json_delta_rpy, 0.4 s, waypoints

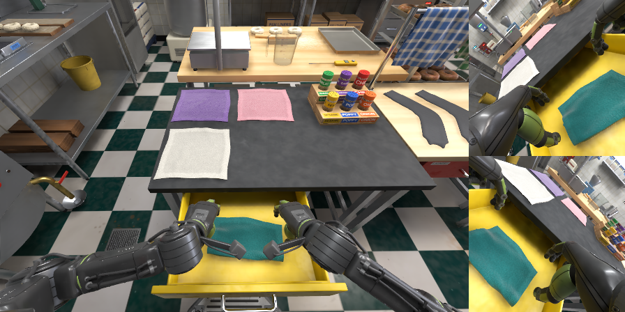R 307 -142 842, 3 -1 -100, 99 16 3, 64, tips 15 10 125, 23 89 126, 6 89 125, -10 40 65, -22 39 59. L 311 66 841, 6 1 -100, -99 15 -5, 66, tips 15 -8 125, 24 -89 126, 7 -88 125, -10 -40 65, -21 -40 59. Base. Head 0 50. Camera 97 0 1410, 64 0 -77, 0 -100 0

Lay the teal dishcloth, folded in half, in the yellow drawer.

{"right": {"position": {"x": -25.4, "y": 6.8, "z": -31.1}, "rotation": {"roll": 0.6, "pitch": -2.1, "yaw": 0.8}, "grip": 0.56, "thumb": {"thumb_x": 0.1, "thumb_y": 7.7, "thumb_z": -0.4}, "index": {"index_x": 0.1, "index_y": -5.2, "index_z": 0.0}, "middle": {"middle_x": 0.0, "middle_y": -6.2, "middle_z": 0.0}, "ring": {"ring_x": 0.0, "ring_y": 0.0, "ring_z": 0.8}, "little": {"little_x": 0.3, "little_y": -0.3, "little_z": -0.2}}, "left": {"position": {"x": -18.2, "y": -5.3, "z": -31.5}, "rotation": {"roll": -0.3, "pitch": -3.2, "yaw": -0.9}, "grip": 0.46, "thumb": {"thumb_x": 0.4, "thumb_y": -9.9, "thumb_z": -1.0}, "index": {"index_x": -0.5, "index_y": 8.1, "index_z": -0.6}, "middle": {"middle_x": 0.0, "middle_y": 9.1, "middle_z": -0.5}, "ring": {"ring_x": 0.0, "ring_y": 0.2, "ring_z": -0.2}, "little": {"little_x": 0.1, "little_y": 0.0, "little_z": -0.4}}, "base": {"forward": 0.3, "left": 0.0, "turn_left": 0.0}}
